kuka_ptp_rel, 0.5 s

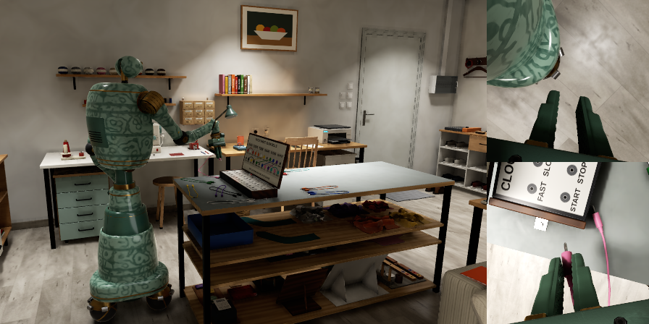R joints 44 -6 6 67 27 -135 -45, 546 -276 933, -2 -24 -97, -100 4 1, 11. L joints -13 10 -16 59 27 -60 26, 106 260 554, -19 0 -98, -1 100 0, 20. Torso joints 420. Base. Camera -1311 -1936 1404, 77 60 -20, 62 -79 1

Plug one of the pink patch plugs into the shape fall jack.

R: PTP_REL {A1 0.89, A2 -5.17, A3 20.25, A4 9.01, A5 -1.75, A6 -6.55, A7 19.51}
R: GRIP(0.0)
